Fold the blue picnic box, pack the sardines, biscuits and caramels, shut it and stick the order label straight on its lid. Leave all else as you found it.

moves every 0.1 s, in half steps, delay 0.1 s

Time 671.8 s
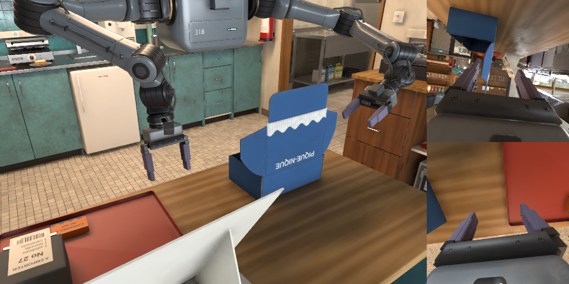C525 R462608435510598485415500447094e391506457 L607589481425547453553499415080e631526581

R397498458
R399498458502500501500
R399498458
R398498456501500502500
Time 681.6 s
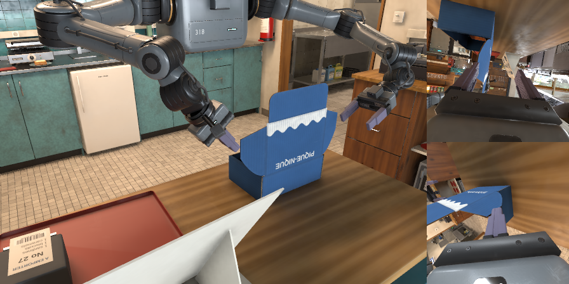C525 R511587432554577534435564460000e410513446 L604589475425547453553500415080e630527577

R507498509 L489498497501502502500
R511498516499500498500e498494501 L477500498
R511498516 L477500498
R508500514 L481500499
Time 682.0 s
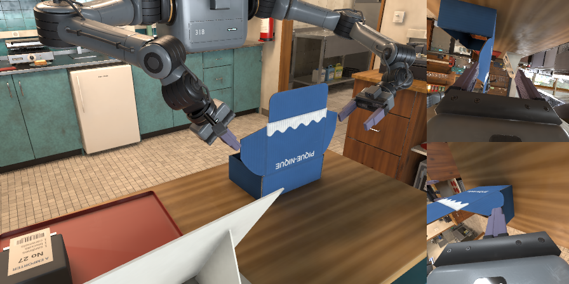C525 R513587434555576533435564459000e410512446 L600589475425547454552500415080e630528577

R506500521 L478500504
R502500531 L472500512
R502502537 L466502514
R507502540 L466502512
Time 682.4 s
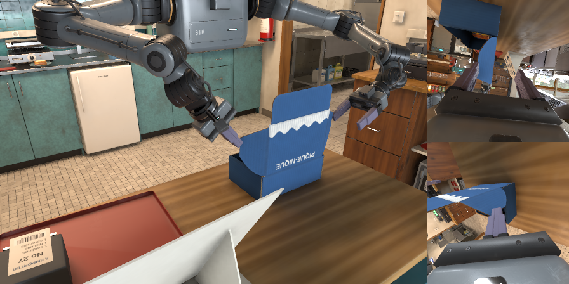C525 R513587439555577533435564459000e408513447 L596588477424547454552500414080e630529581

R513502540 L460500507
R518502543 L457500504
R524502541 L456500498e500502506
R529500536 L455500494
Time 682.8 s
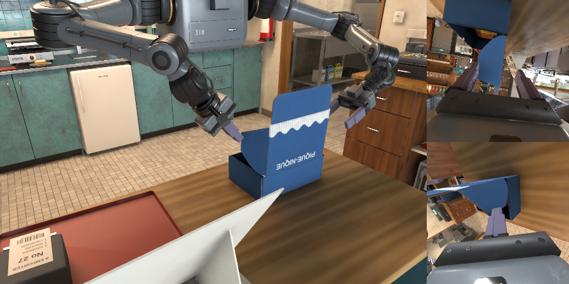C525 R515587447555577533435564459000e408514447 L588588478424547454552500414080e629530583

R533500530 L457500489
R532500526 L460500484
R525500514 L462500475
R518500503 L466500466
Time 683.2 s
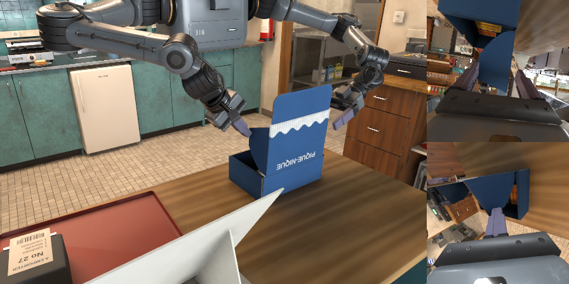C525 R522587454555577533435564459000e413515445 L578588475424547454552500414080e629532580

R510500497 L472500458
L478500460500500500460
L489502474500500500460
L497502488502502499460
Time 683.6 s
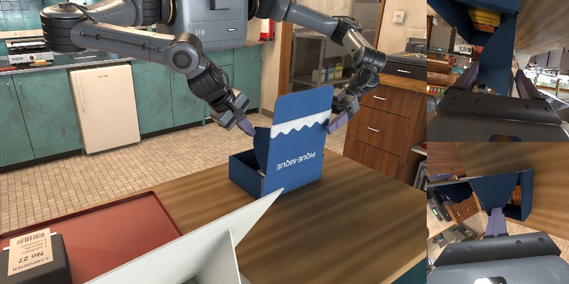C525 R524587454555576533435564459000e414515445 L572588468424547455551500414080e627534574

L501502496502502499460
L503502495500502500460
L499502496501504502490
L496502495501504502490
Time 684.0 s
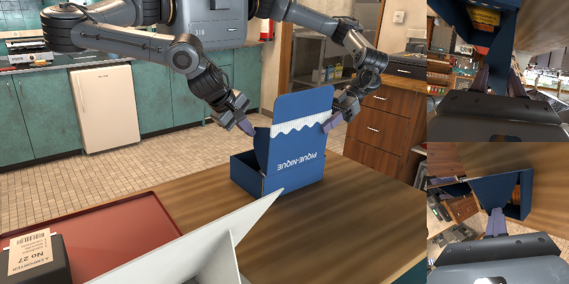C525 R524587454555576533435564459000e414516445 L572589466423547456550501413040e626534571

L498502494502504499463
L497502497
hold
hold
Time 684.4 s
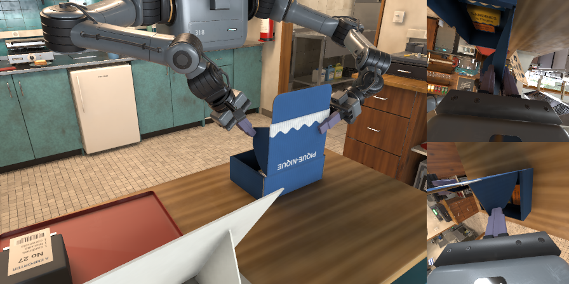C525 R524587454555577533435564459000e414516445 L572589465422547459548502412011e626534568

L498502501501502502500
hold
hold
hold
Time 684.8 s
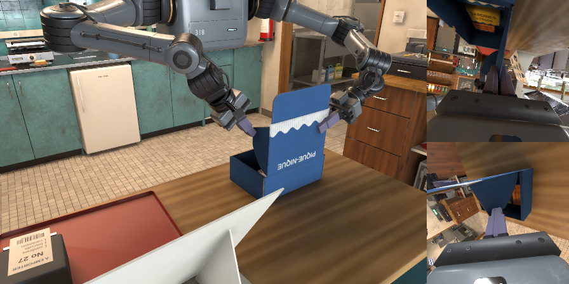C525 R524587454555576533435564459000e414515445 L572589465422547459547502412009e626534568

R496510507 L489504513485500492500
R492520517500498500500 L482506526470500483500
R487526527 L478508533465500479500
R483526530 L480512533465500479500
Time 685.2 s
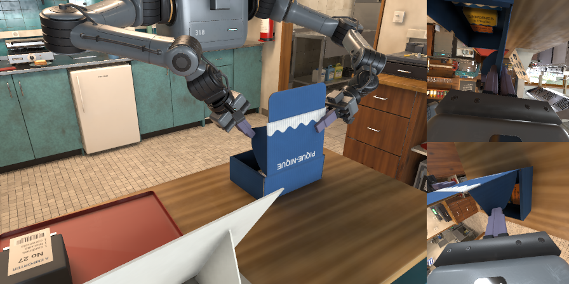C525 R523590456555576534436564459000e413517446 L570589468426548452547486413009e627535577

R483528528 L480514531465502479500
R483532528 L480518531467502478500
R484534525 L481520530467502478500
R486534525 L481524530467500478500e497506542
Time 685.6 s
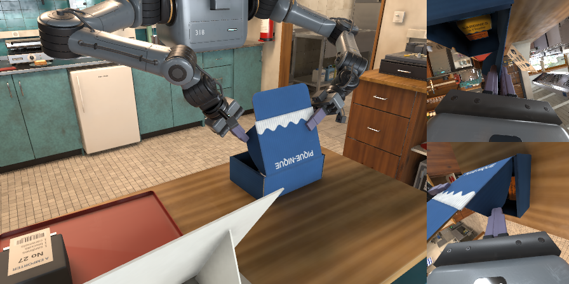C525 R520595462555576534436564459000e410519447 L566591473433546441543459419009e628536586

R488536522 L483526528467500480500e496508537
R488538518 L484528525467502480500
R490540515 L486530523467502478500
R490532509501500498500 L487530520469500480500
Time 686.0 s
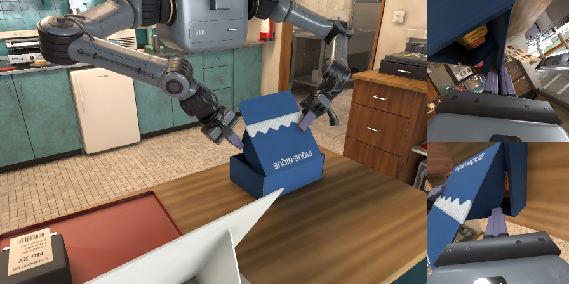C525 R517603466555577534436564459000e409522448 L563596479440539430534433434009e627538594

R482494495501504487500 L493520512482500486500
R472452481502510477500 L498510507495500495500
R475424486503512474500e423464538
R484414502506510476500
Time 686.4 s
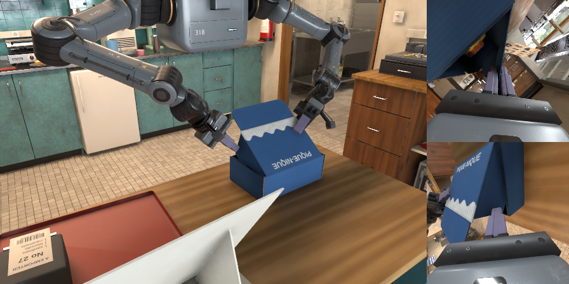C525 R513602465563571532440570462000e401522453 L561599482444533425526421445009e625541597

R492408517506510476500
R497410528504510478500
R518428543505508482500
R541452557506506484500
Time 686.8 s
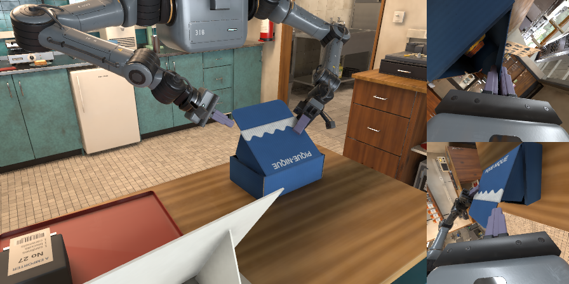C525 R511582468576558529451581468000e387515461 L561599482444533424526421445009e625541598

R558476565504506486500
R565494567503506489500
R566502567502504491500e559540465
R560508564502504491500e560544471
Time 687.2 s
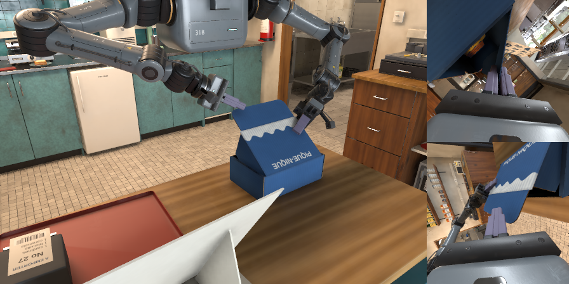C525 R522576482583549527458587473000e392519458 L561599482444533424526421445009e625541598

R528524555500506494500e534538488
R493546543498506499500e504534507
R483562528496506501500e497534513
R488570518495504504500
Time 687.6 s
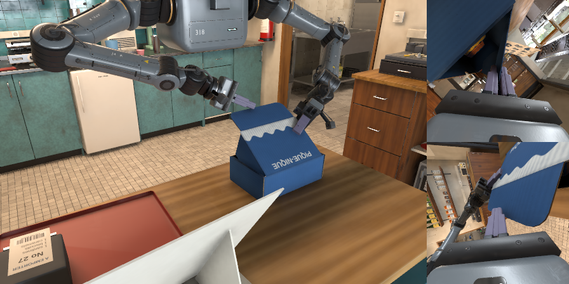C525 R529581493586545523461588474000e399528455 L561600482444533424526420445009e625541598

R499574502492504508500
R507572490488504516500
R518568474485504521500
R527560461483504521500
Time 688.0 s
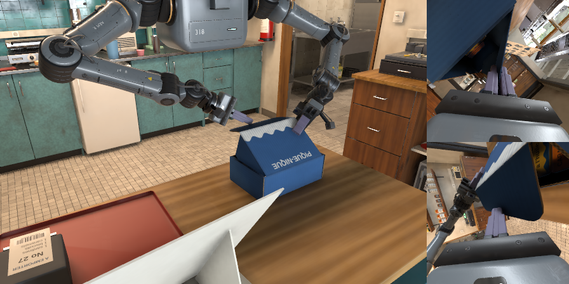C525 R528595494584551517455584471000e403535456 L561600482444533424526420446009e625541598

R533542449483504521500
R535526447485504519500e556498472 L498502501500500500500
R521518465e539496483 L495512505490500493500
R506516490497500503500e513502496 L491524513477502484500
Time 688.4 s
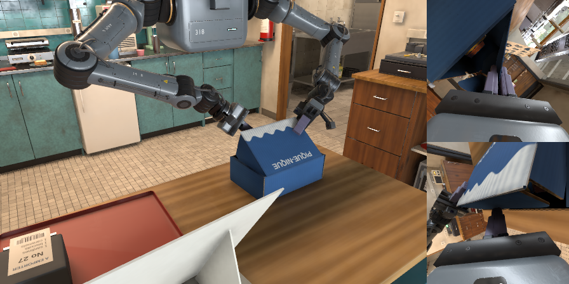C525 R535605485576565508442572463000e414537451 L562600482444533424526420446009e625541597

R490516509 L488532516470502481500
R488510518 L490530515472502483500
R488496522499500502500 L493520510484502488500
R488478524500498506500
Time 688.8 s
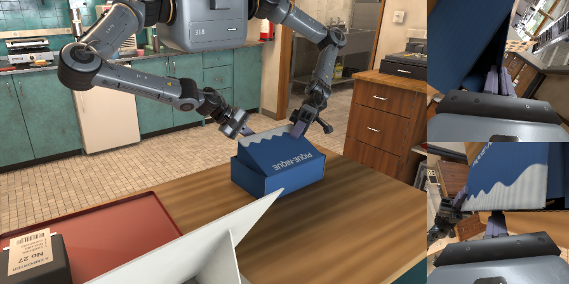C525 R534608487575566507441571462000e415538451 L560605483448524418515408463009e622546599

R491446519502494508500
R495424512503492512500
R503426497502492514500
R519444478501494512500
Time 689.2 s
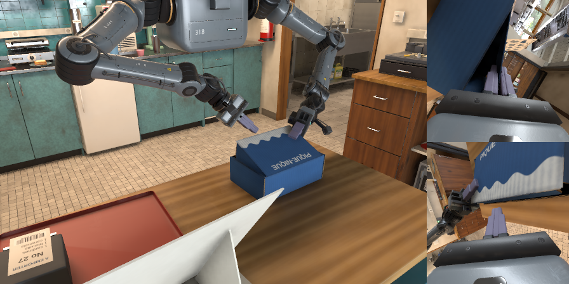C525 R532598491570570511438568460000e416533449 L560606484448523418514407466009e622547599

R539480439501494512500e551460473
R552516413501494512500e557476480
R534538443e533502493
R507546490 L501504502500500500521
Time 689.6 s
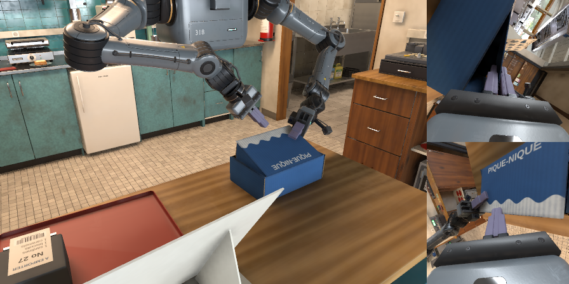C525 R539593479563576514434562458000e426525443 L560606484448523418514407466009e622547599

R494534508501500502500
R497512503
hold
hold
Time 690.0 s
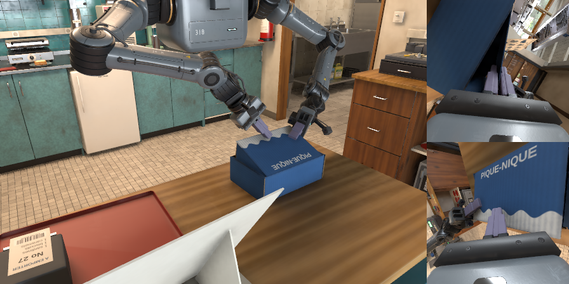C525 R540599478562577515434562458000e428528444 L560606484448523418514407466011e622547599

hold
L503498503
L521490531
L541480563
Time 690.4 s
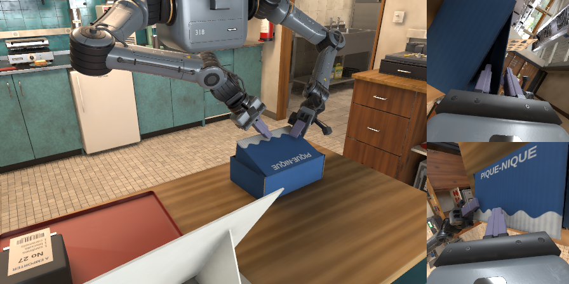C525 R540599478562577515434562458000e428528444 L560606485448523418513407466030e622547600

L551478579
R501504504 L549472578
R498522507 L538450562
R494540510 L526430542
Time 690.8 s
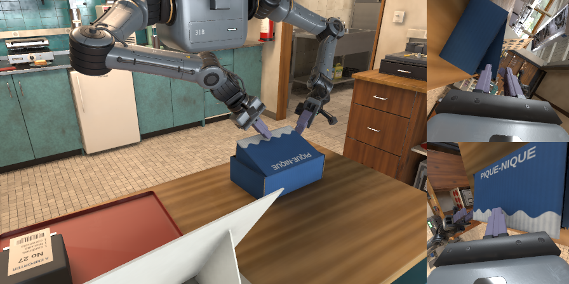C525 R540600478562577515434561458000e427528444 L570601500448523418513407465030e624535613

R496544509 L514450521
R497538505 L504482505
R499534502
R498530501
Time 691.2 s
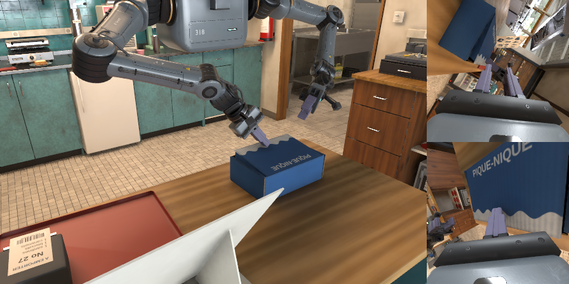C525 R539609480562577515434562458000e427533445 L573591506448523418514407465030e625525620

R500518500
hold
hold
R499468498
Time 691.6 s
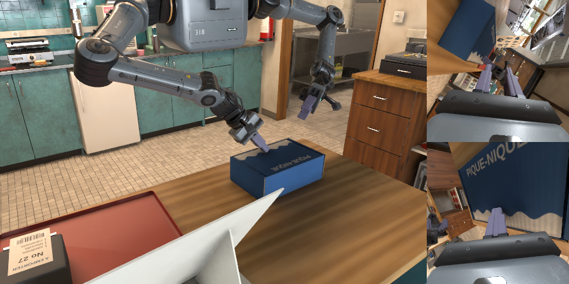C525 R539612480562577515434562458000e428535446 L573591506448523418514407466030e625525620

R494440493499500498530 L499500498502502499500
R460448476497512490500 L500500484509506489500
R421472462498526484500e380476532 L498502471517512479500
R400486453497532480500 L495502468518516474500
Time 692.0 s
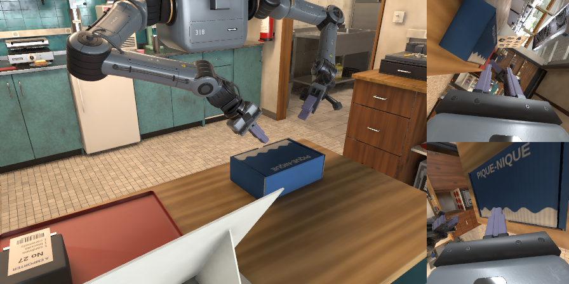C525 R536603477565575512434563459000e421530446 L574591504447527420510408463030e625525619

R399486451496532478500 L497500466520516474500
R401486451496532478500 L501500466520514474500
R399484450494532479500 L502500468520514474500e514500446
R397486450494532479500 L500500469520516474500
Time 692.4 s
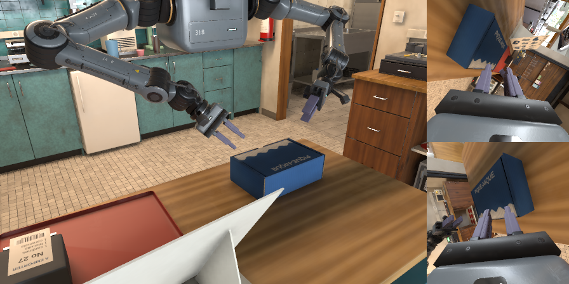C525 R514600467576565493436572474030e392524460 L573592497446548431487414450030e628525612

R398488448496534478500 L501500466520516474500
R397492446496534478500 L500502469520514474500
R396496446494532479500 L498500469520514474500
R397500446495532481500 L496502470520514474500
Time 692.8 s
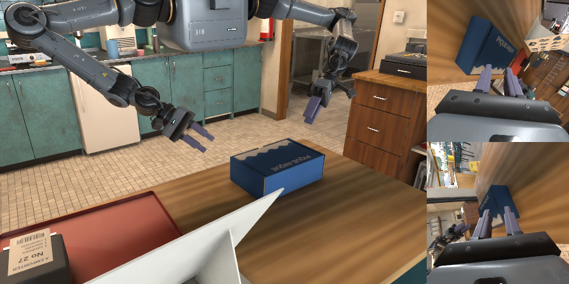C525 R492597456581552471443581486030e376514474 L573592490450568446465427441030e630526597

R397502446495530481500 L493502469520514474494
R397506444495530481500 L489502468520516474500
R399510443497528482500 L484502465520516474500
R401514445497528482500 L479502462521514471500
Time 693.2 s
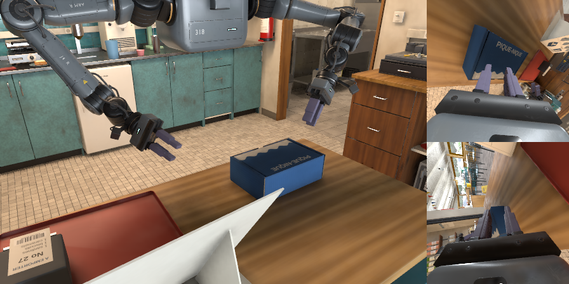C525 R469597444578539451453588495030e372509479 L572592483460583462445445437024e630525577

R401518445495528483500 L472502458521514471500
R401520443495528483500 L463504456520514474500e452470372
R401520443495528483500 L457506458520514474500e440458374
R401522443496528485500 L456506461520516474500e429442379
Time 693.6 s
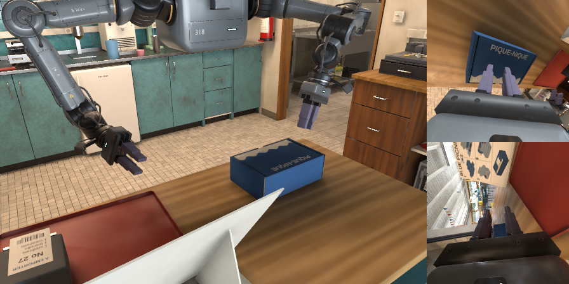C525 R447601431571527435465594501030e372512478 L565593474475594479429467437024e622520550

R401522443498528484500 L456506461520516474500e413434383
R401522443497528482500 L458506460520514474500e399432391
R403522444497528482500e510532497 L459506464518514474500e393442408
R414520452498526484500e508548506 L475502478510508485500e429468447
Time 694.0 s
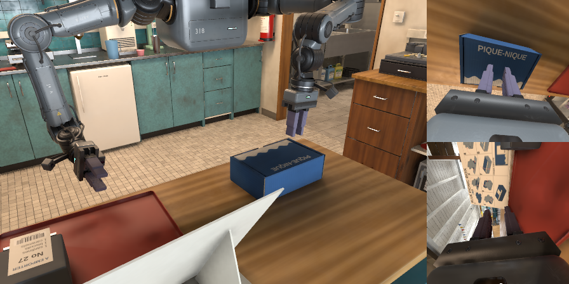C525 R422606417558516420479598505030e376524476 L555595464495600497417495444024e598504520

R422518458496524487500e506546515 L492498492503502495500
R426520458497522488500e503546520
R417524449498526486500e505552524
R419524433498528484500e509558524
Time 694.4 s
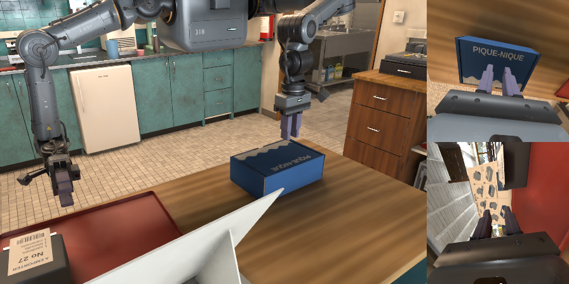C525 R407609409547509412489599505030e377531479 L553594463500600500416500446024e595503517

R454528417499520490500e520558511
R491528417499510496500
R504516447
R501508483
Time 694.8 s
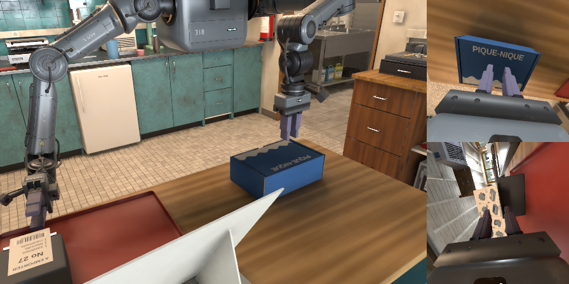C525 R397614392536504407498600503030e382544481 L553594462500600500416500446024e595503517

hold
R500502500502502499500
hold
hold
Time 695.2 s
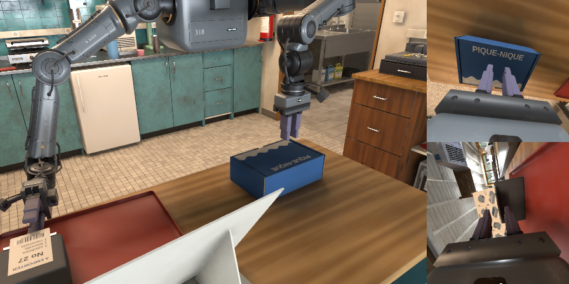C525 R397615391535505406498600504030e382544481 L553595463500600500416500446024e595503518

R509502473
R519502451501500502470
R516500462
hold
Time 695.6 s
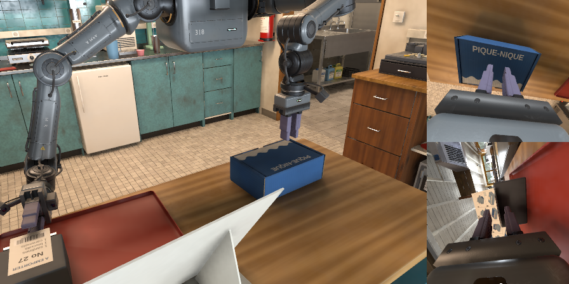C525 R399615386535505406497600504030e384545480 L553595463500600500416500446024e595503518

hold
hold
hold
R500498500
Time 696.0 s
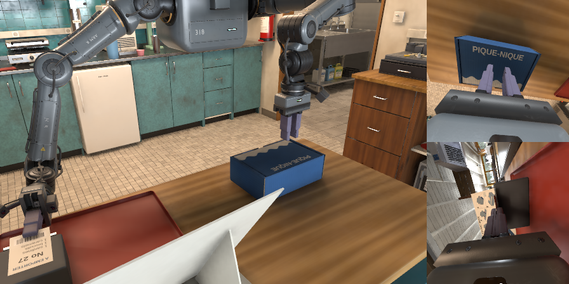C525 R399615384535505406497600505000e384545479 L553594463500600500416500446024e595503518

R499488502
R497470505
R494444510
R493424512
